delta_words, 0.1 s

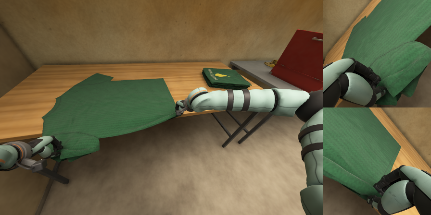R 121 414 392, 0 100 0, -25 0 97, 0, tips 15 36 102, 18 49 105, 6 49 105. L -343 409 165, 0 100 0, 25 0 -97, 0, tips 15 -39 101, 18 -51 105, 5 -47 103. Base. Head -15 28. Camera 446, 5 69 73, 100 -7 0

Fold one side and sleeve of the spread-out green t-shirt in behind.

R up 6 away 3 tipnear 2 tipright 1 close 1t503531480i498475486m499486493 L left 1 up 14 away 6 tipnear 2 tipright 1t503472481i498527486m500510495 B500500500
